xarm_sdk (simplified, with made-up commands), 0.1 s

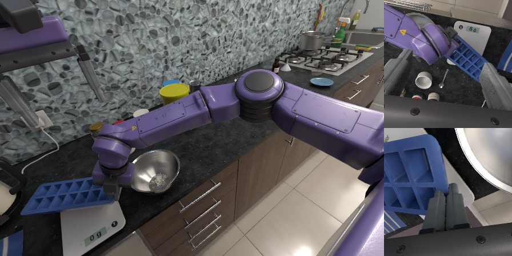R 545 158 91, 17 31 -94, -47 -81 -35, 6. L 488 133 413, 0 0 -100, 0 100 0, 94. Camera 142 97 542, 69 -40 -61, -57 -82 -11
right.set_servo_cartesian([545.2, 157.8, 90.6, -159.3, 0.2, -30.1])
right.set_gripper_position(52)
left.set_servo_cartesian([488.4, 133.5, 413.0, -180.0, 0.1, 180.0])
left.set_gripper_position(850)

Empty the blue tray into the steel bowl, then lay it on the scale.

right.set_servo_cartesian([544.4, 162.4, 53.7, -159.0, 0.1, -30.3])
right.set_gripper_position(48)
left.set_servo_cartesian([488.2, 132.8, 413.2, -180.0, 0.1, 180.0])
